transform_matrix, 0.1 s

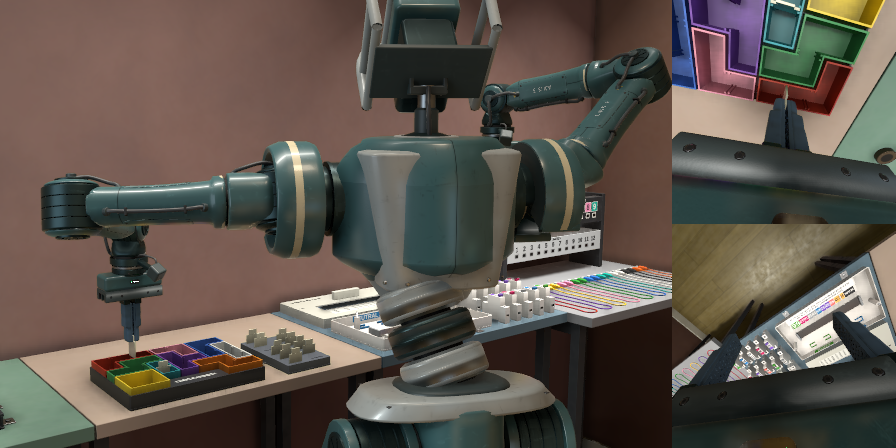R 385 -288 317, 0 0 -100, 0 100 0, 110. L 360 462 81, -1 0 -100, -38 92 0, 1. Base. Camera -1175 444 516, 96 -24 -15, -24 -97 0
right matrix: -1.000 0.000 0.000 0.385 0.000 1.000 0.000 -0.288 0.000 0.000 -1.000 0.317; gripper: 0.110
left matrix: -0.924 -0.383 -0.006 0.360 -0.383 0.924 0.002 0.462 0.005 0.004 -1.000 0.081; gripper: 0.001
base: 0.000 0.000 0.000

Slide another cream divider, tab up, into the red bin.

left matrix: -0.924 -0.383 -0.005 0.360 -0.383 0.924 0.002 0.462 0.004 0.003 -1.000 0.077; gripper: 0.000
